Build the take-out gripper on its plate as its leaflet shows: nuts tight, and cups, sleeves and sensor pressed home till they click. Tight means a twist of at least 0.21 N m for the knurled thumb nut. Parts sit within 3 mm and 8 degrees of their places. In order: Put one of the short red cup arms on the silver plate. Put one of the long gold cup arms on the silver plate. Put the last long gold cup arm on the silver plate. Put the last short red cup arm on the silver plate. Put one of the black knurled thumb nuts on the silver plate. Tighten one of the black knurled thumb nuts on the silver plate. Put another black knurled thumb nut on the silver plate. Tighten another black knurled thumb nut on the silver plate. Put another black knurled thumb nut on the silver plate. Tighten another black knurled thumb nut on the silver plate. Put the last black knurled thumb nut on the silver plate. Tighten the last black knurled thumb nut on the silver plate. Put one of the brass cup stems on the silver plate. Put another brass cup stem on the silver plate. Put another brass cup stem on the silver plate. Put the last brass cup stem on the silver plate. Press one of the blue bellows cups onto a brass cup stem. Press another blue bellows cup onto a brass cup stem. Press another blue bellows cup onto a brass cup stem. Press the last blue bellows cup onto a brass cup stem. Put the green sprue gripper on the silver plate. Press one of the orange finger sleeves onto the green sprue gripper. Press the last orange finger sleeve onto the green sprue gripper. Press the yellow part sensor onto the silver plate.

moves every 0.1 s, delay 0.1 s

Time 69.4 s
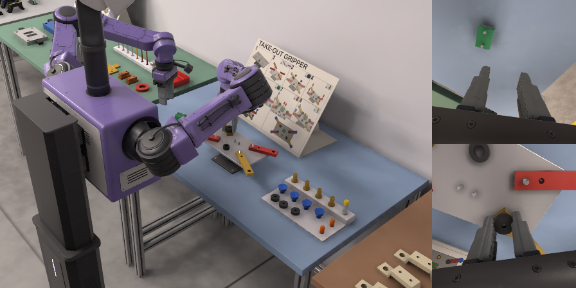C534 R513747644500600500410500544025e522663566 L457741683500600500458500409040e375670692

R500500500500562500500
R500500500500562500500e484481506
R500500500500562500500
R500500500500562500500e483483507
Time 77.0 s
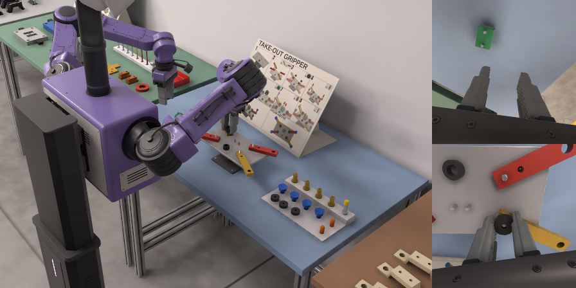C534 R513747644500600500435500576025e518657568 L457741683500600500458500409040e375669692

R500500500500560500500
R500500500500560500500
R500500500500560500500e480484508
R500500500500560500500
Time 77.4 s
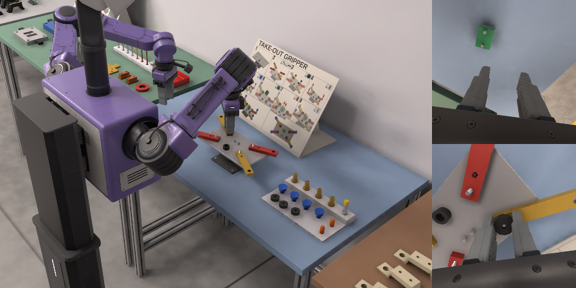C534 R513747644500600500508500600025e511651571 L457741683500600500458500409040e375669692

R500500500500560500500
R501500500500556500500e478489509
R501500500500538499500
hold
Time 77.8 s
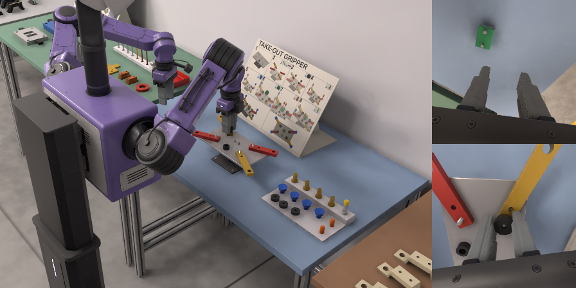C534 R513747644500600501569500573025e503647574 L456741683500600500458500409040e375670692

R501500500499505500500
R501500500500502500500
hold
hold
R500500500500501500513
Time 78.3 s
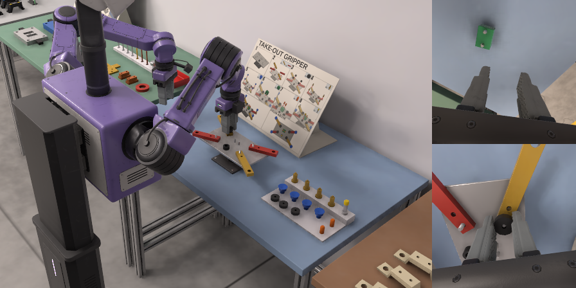C534 R513747644500600500572500570025e503647574 L457741683501600500458500409040e374670692

hold
hold
hold
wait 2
R500498500
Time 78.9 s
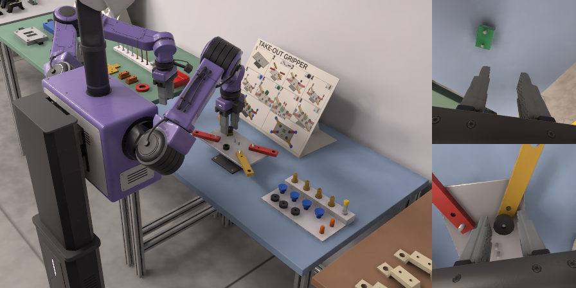C534 R513747644500600500572500569038e503647574 L457741683500600500458500409040e375670692

R500491499
R501482497500497500500
R508477485500483500500e511489478
R516477471500467500500e523489465
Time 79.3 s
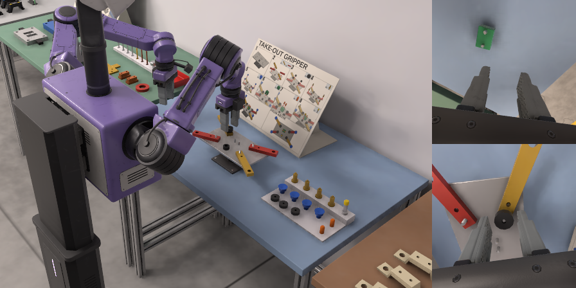C534 R514742642500600500567500574038e503644571 L457741684501600500458500409040e375670692

R523486459500454500500e532494455
R526497453500448500500e535501452
R526504452499445500500e536508450
R526506452499445500500e535513449
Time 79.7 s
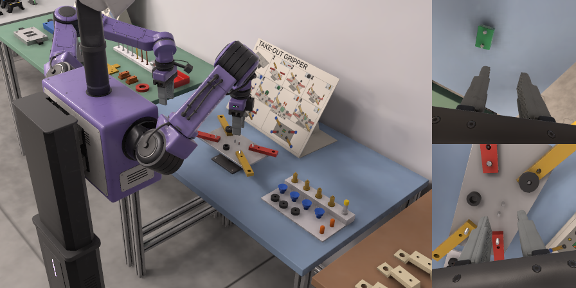C534 R522739626500600501510499599038e515643552 L457741683500600500458500409040e374670692

R525507452499445500500e532517447
R526507451500445500500e528521445
R526507451500444500500e523525445
R526508451499444499500e519528445
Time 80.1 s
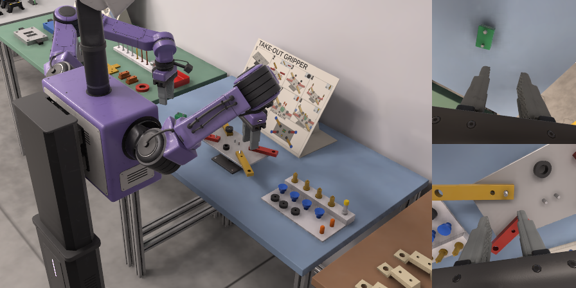C534 R531741608499600501443499582038e526651531 L457741683501600500458500409040e374670692

R526508452499445499500e514530445
R526508452499445499500e509532446
R526507451499445500500e504534446
R526508451499445500500e499535447
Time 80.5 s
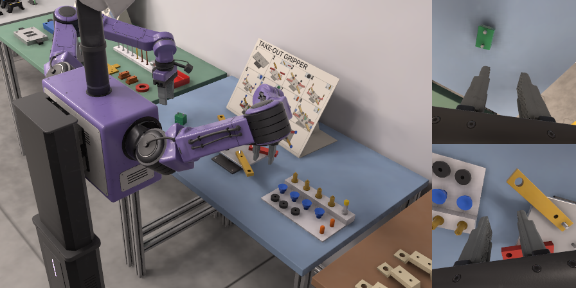C534 R541744590500600501403500524038e529663510 L457741683501600500458500409040e374670692

R526509451499445500500e495537451
R526513452499446499500
R523524456499450499500
R519533463499458499500
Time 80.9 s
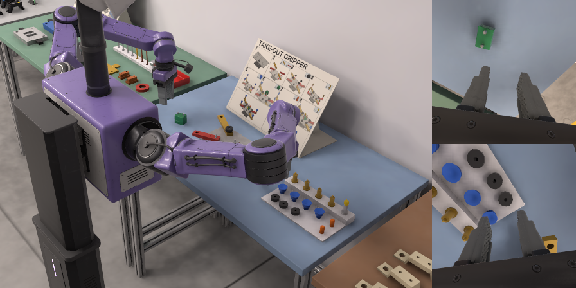C534 R549749572500600501410500457038e526677493 L457741683501600500458500409040e374670692

R512532476499473500500
R506523488499487500500
R502511497
hold
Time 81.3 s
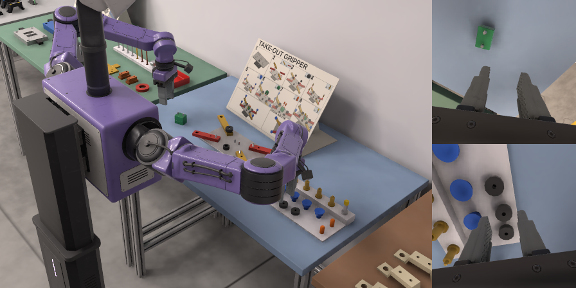C534 R553758566499600500423500436038e525682490 L457741683500600500458500409040e374670692

hold
hold
hold
R500508500
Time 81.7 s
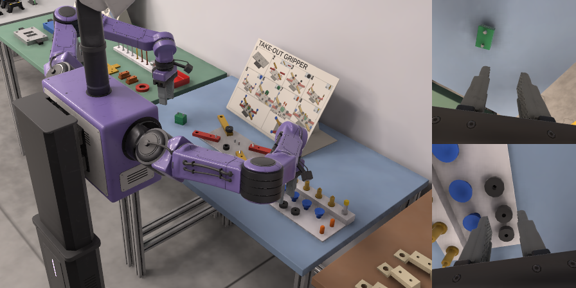C534 R553758566499600500423500436038e525682490 L457741683500600500458500409040e374670692

R500516500
R500521500
R500519500
R500511500500500499500
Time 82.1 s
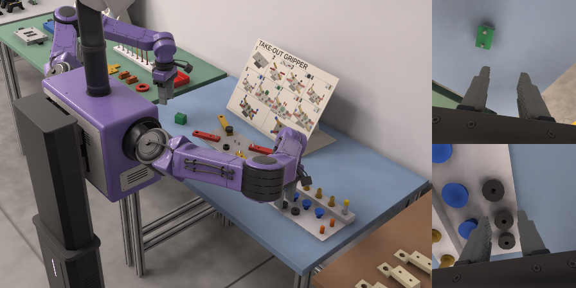C534 R553765566499600500423499436038e526682492 L457741683500600500458500409040e374670692

hold
hold
R499500500
hold
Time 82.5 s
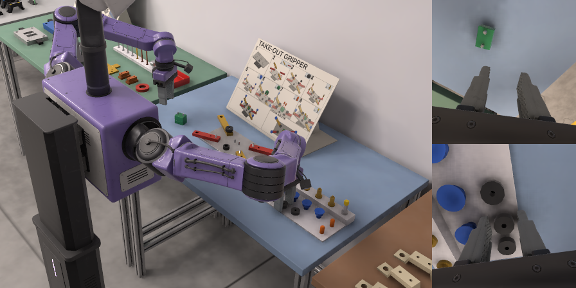C534 R552766566500600500423500436038e526682492 L457741683500600500458500409040e374670692

R500500500500500500462
hold
R500500500
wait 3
R500498500
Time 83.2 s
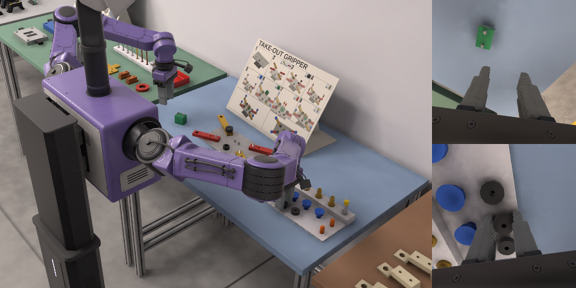C534 R552766566500600500423500436027e526682492 L457741683500600500458500409040e374670692

R500491500
R499480501500498500500
R494464508500488500500
R487453516500476500500
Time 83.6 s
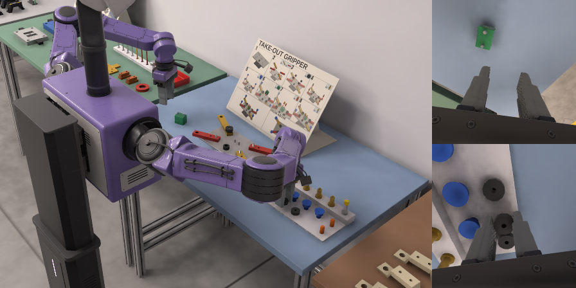C534 R552759567500600500426500432027e525681490 L457741683500600500458500409040e374670692

R480457526500462500500e505485514
R474469533499452501500e509483521
R471483536499446501500
R471489537500445500500
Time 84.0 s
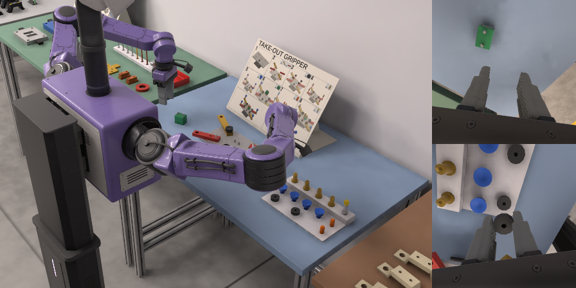C534 R544746578500600499474499403027e528675498 L457741683500600500458500409040e375670692

R470491537501444500500
R470491537501444500500
R470491537500444501500e509494536
R471492538500444501500
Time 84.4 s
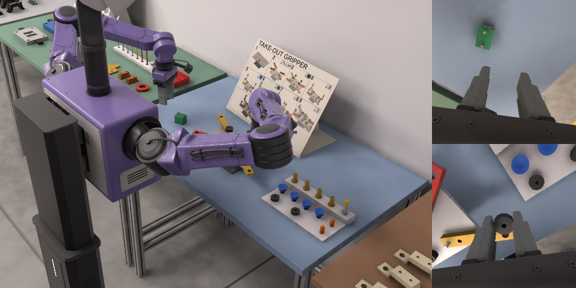C534 R533743592501600499545499410027e532670511 L457741683500600500458500409040e375669692

R471492538501444501500
R471492538501445501500
R470492537501445500500
R470492537501445500500e502503539
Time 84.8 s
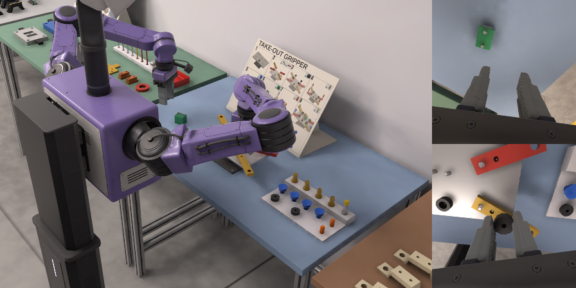C534 R522740606500600499593499462027e534668525 L457741683500600500458500409040e375669692

R471491537501444500500e501507539
R471491537501444501500e499509540
R471492537500444501500e497509540
R472494536500446500500e495510540
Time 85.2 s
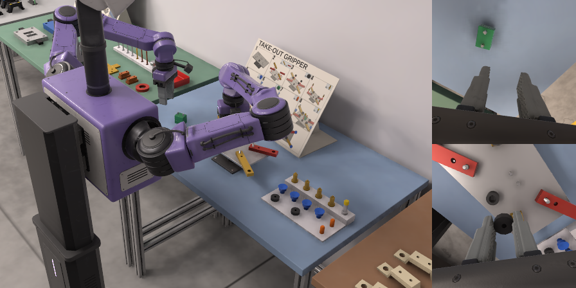C534 R512737620500600499594500533027e534671540 L457741683500600500458500409040e375670692

R474498533501451500500
R477503529501457500500e497530532
R482508523501465500500e499555528
R488515516500476500500e499568521 Le501501500
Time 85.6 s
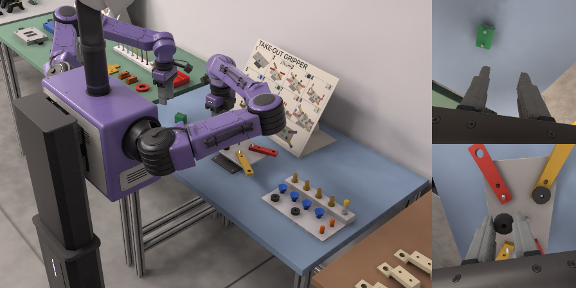C534 R503737632500600500560500580027e533681554 L456741683501600500458500409040e375670692

R494518509500486500500e497557512
R498515504e497535505
R499508501
hold
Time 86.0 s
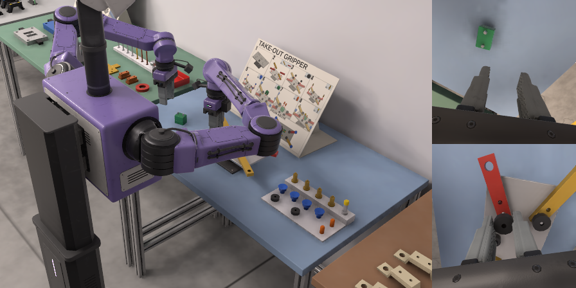C534 R501742635500600500550500587027e532697557 L457741683500600500458500409040e374670692

hold
hold
hold
R500501499
R500503499
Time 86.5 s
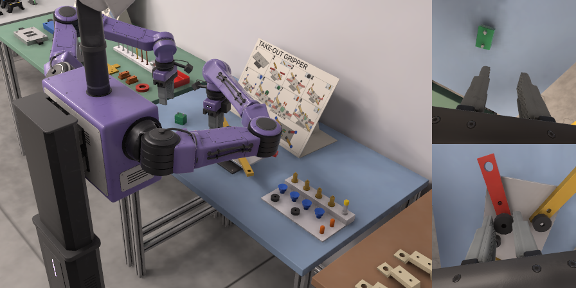C534 R502742634500600500550500587027e532697557 L457741683500600500458500409040e374670692

R500505499
R500506499
R500506500e499508500
R500507500e499510499
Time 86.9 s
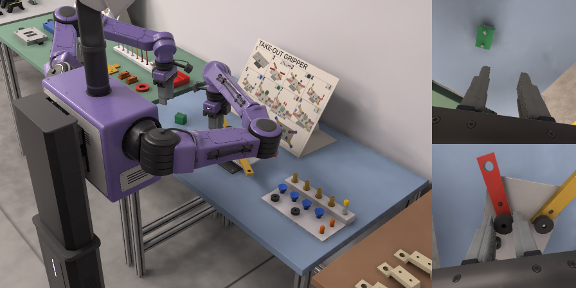C534 R502744634500600500550500587027e532698557 L457741683500600500458500409040e374670692

R500507500e499510499
R500506500
hold
hold
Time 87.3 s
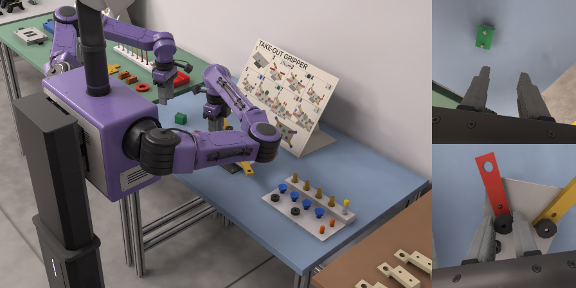C534 R501746634500600500550500587027e532701557 L457741683500600500458500409040e375670692

hold
R500501500501511500500
R500501500501524500500
R500501500500541500500e502489499
R500502500500553500500
